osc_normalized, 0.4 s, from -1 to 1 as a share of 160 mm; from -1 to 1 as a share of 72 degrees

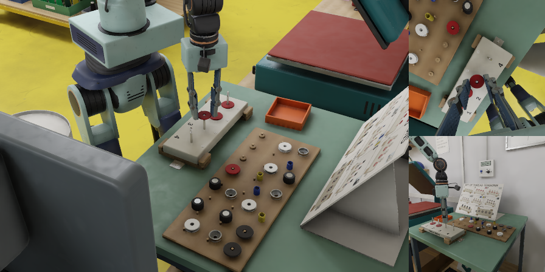R 431 -26 99, 0 -1 -100, -40 -92 1, 35. Base. Camera 1208 -640 771, -62 49 -61, 63 78 -1

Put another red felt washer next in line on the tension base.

[0.001, 0.000, -0.196, 0.000, 0.000, 0.000, 0.58, 0.000, 0.000, 0.000]
